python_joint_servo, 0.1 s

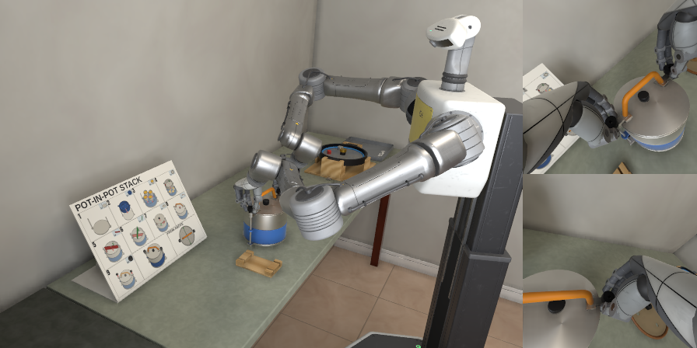R joints 81 45 -94 112 -125 97 -28, 534 -169 149, 12 7 -99, 49 -87 0, 18, tips 16 32 134, 26 66 135, 7 67 135, -11 44 66. L joints 59 39 -73 108 47 -53 47, 615 -9 148, -9 -9 -99, -74 67 0, 18, tips 16 -33 134, 26 -67 136, 7 -67 135, -11 -43 66. Torso joints 788. Base. Camera 439 1290 822, 10 -92 -39, -99 -13 4
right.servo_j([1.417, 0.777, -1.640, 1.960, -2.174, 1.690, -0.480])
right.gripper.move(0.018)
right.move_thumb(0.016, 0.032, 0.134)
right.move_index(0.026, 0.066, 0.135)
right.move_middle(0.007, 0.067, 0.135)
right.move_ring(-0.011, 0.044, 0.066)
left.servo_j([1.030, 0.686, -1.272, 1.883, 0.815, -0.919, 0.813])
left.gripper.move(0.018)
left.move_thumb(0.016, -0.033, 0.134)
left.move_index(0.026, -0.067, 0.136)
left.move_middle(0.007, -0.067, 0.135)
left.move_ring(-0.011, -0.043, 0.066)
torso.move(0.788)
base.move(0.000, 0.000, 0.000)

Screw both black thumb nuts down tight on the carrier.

right.servo_j([1.439, 0.687, -1.665, 1.789, -1.960, 1.765, -0.210])
right.gripper.move(0.003)
right.move_thumb(0.016, 0.041, 0.132)
right.move_index(0.025, 0.062, 0.134)
right.move_middle(0.006, 0.063, 0.134)
left.servo_j([1.145, 0.714, -1.348, 1.798, 1.202, -0.749, 0.338])
left.gripper.move(0.003)
left.move_thumb(0.016, -0.041, 0.132)
left.move_index(0.025, -0.062, 0.134)
left.move_middle(0.006, -0.064, 0.134)
left.move_ring(-0.011, -0.043, 0.065)
torso.move(0.791)
